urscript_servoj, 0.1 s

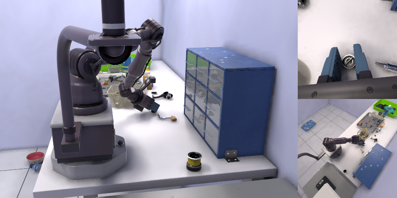R joints -34 72 34 110 -144 69 -33, 277 377 29, 74 35 -57, 42 -91 0, 24. Camera 53 -852 487, 15 93 -32, 99 -16 0
servoj([-0.5982, 1.2577, 0.5967, 1.9156, -2.5088, 1.2124, -0.5722])
rq_move(190)

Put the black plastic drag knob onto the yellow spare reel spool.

servoj([-0.5938, 1.2278, 0.6076, 1.9357, -2.4837, 1.2132, -0.5774])
rq_move(255)
